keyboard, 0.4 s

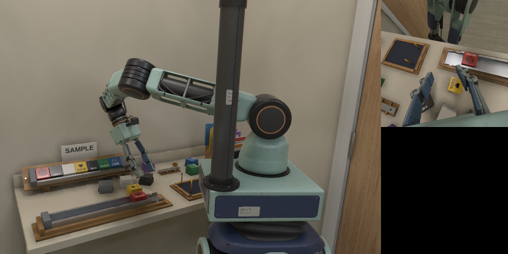R -155 427 1079, 49 83 -28, -47 -3 -88, 62. Base. Camera 1349, 1 23 97, 100 -4 0

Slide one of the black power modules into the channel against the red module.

> a1 f4 w20 q23 l1
